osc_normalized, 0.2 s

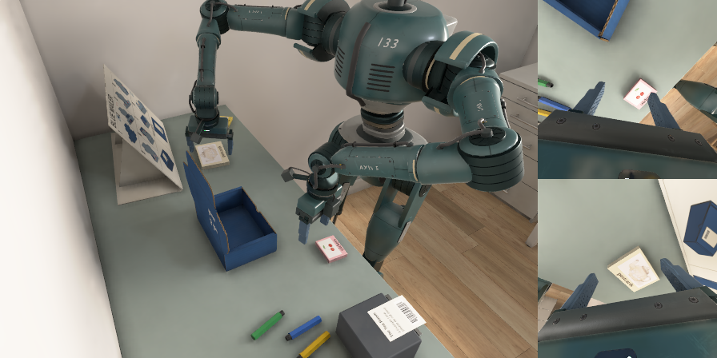R 393 -323 84, -11 -21 -97, 74 -66 6, 110. L 389 131 88, 3 -4 -100, -99 -14 -3, 76. Base. Camera 886 565 770, -49 -60 -63, -77 64 0

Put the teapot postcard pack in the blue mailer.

[-0.130, -0.216, -0.026, -0.050, 0.108, 0.326, -1.00, -0.147, 0.096, -0.041, 0.041, 0.019, -0.373, -0.38, 0.000, 0.000, 0.000]
